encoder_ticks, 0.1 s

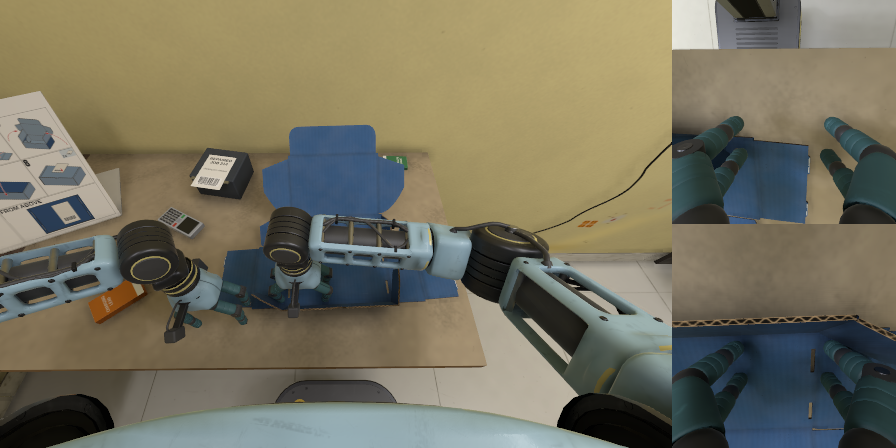R joints 55 5 -85 94 55 -93 -5, 343 71 23, 0 0 -100, -1 100 0, 77, tips 19 -47 131, 19 46 131, -19 47 131, -19 -47 131. L joints 54 78 -84 135 72 -70 -31, 289 228 42, -8 -14 -99, -2 99 -14, 77, tips 19 47 131, 19 -47 131, -19 -47 131, -19 47 131. Torso joints 672. Base. Head 0 56. Camera 124 2 600, 56 0 -83, 0 -100 0
2675,2106,1076,3115,2675,991,1996,77,19,-47,131,19,46,131,-19,47,131,-19,-47,131,2661,2933,1089,3585,2863,1246,1694,77,19,47,131,19,-47,131,-19,-47,131,-19,47,131,672,0,0,2048,2047,2684

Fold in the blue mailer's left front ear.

2672,2089,1075,3105,2672,988,2009,77,19,-47,131,19,47,131,-19,47,131,-19,-47,131,2661,2933,1089,3584,2862,1247,1695,77,19,47,131,19,-47,130,-19,-47,130,-19,47,131,672,0,0,2048,2046,2684
